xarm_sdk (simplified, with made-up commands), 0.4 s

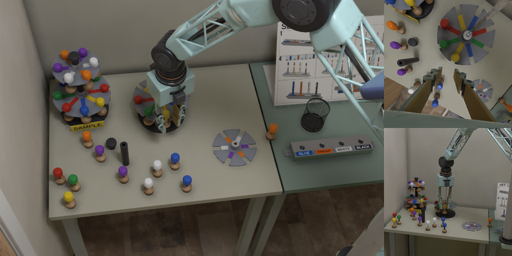R 537 625 916, 1 1 -100, 40 -92 0, 41. Camera -424 761 2296, 55 -12 -82, -15 -99 5
arm.set_servo_cartesian([536.6, 625.3, 915.5, -179.8, -0.5, 23.3])
arm.set_gripper_position(200)

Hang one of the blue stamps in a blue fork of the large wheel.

arm.set_servo_cartesian([462.7, 618.3, 900.9, -179.9, 0.0, 38.4])
arm.set_gripper_position(199)
